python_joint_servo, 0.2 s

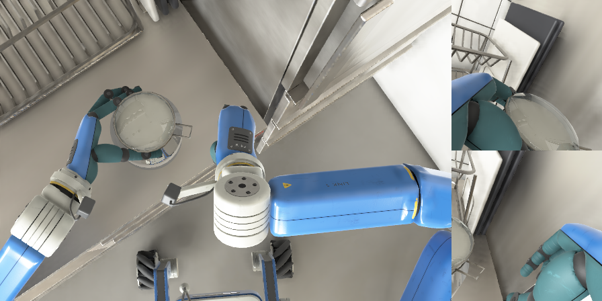R joints 92 53 -60 122 70 -99 106, 505 -39 287, 5 17 -98, 96 -30 0, 14, tips 15 26 124, 15 68 125, 6 43 74. L joints 19 39 -10 132 42 -58 89, 542 82 236, 24 -89 -37, -97 -26 0, 89, tips 15 5 125, 21 -99 126, 3 -99 126. Torso joints 642. Camera 380 -28 1341, 10 -2 -100, -8 -100 1
right.servo_j([1.609, 0.932, -1.054, 2.138, 1.226, -1.729, 1.846])
right.gripper.move(0.014)
right.move_thumb(0.015, 0.026, 0.124)
right.move_index(0.015, 0.068, 0.125)
right.move_middle(0.006, 0.043, 0.074)
left.servo_j([0.335, 0.675, -0.181, 2.306, 0.742, -1.021, 1.547])
left.gripper.move(0.089)
left.move_thumb(0.015, 0.005, 0.125)
left.move_index(0.021, -0.099, 0.126)
left.move_middle(0.003, -0.099, 0.126)
torso.move(0.642)

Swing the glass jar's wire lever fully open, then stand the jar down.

right.servo_j([1.602, 0.953, -1.044, 2.155, 1.236, -1.730, 1.841])
right.gripper.move(0.015)
right.move_index(0.016, 0.068, 0.125)
right.move_middle(0.006, 0.044, 0.074)
left.servo_j([0.280, 0.659, -0.200, 2.295, 0.716, -0.959, 1.514])
left.gripper.move(0.074)
left.move_thumb(0.019, -0.034, 0.126)
left.move_index(0.021, -0.079, 0.129)
left.move_middle(0.004, -0.083, 0.125)
